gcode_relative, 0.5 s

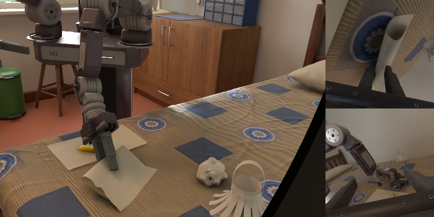R 437 -111 877, 16 99 -7, 98 -16 -11, 110. L 600 224 634, 66 43 -62, 21 68 70, 24. Camera 1282 425 1112, -92 -9 -39, -12 99 4

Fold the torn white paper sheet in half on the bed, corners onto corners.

T2 G91 G1 X-9.6 Y-30.4 Z2.0
